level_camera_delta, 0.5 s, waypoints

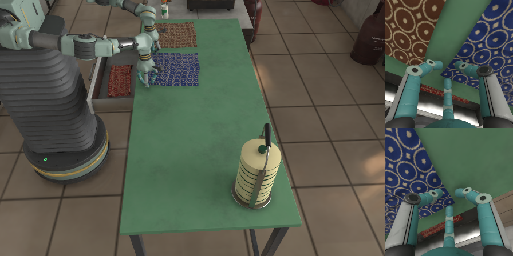R -224 1031 1257, 0 100 -5, -86 -3 -51, 35, tips 0 -23 147, 20 11 147, -26 17 147. L -226 1031 1545, 0 100 6, 85 3 -52, 35, tips 0 22 147, 19 -11 146, -27 -19 147. Base. Camera 1847, 1 74 67, 100 -1 0

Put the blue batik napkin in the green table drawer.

R503505504499500499480t500508497i490495496m508493496 L503506496501500499479t500492497i492505496m510509496 B500500500
